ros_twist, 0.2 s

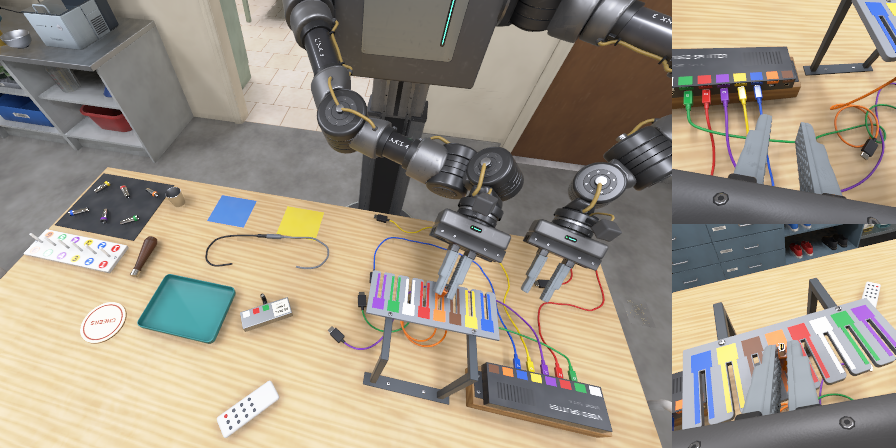R 664 127 222, 83 -25 -51, -20 -97 15, 8. L 599 308 163, 72 -26 -64, -34 -94 0, 23. Base. Camera 916 -2 693, -59 -13 -80, -21 98 0

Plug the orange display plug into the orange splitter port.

right_twist: {linear: {x: 0.001, y: -0.022, z: 0.005}, angular: {x: 0.00, y: 0.00, z: 0.00}}
right_gripper: {position: 0.000}
left_twist: {linear: {x: 0.000, y: 0.000, z: 0.000}, angular: {x: 0.00, y: 0.00, z: 0.00}}
left_gripper: {position: 0.023}
cmd_vel: {linear: {x: 0.001, y: 0.000}, angular: {z: 0.01}}
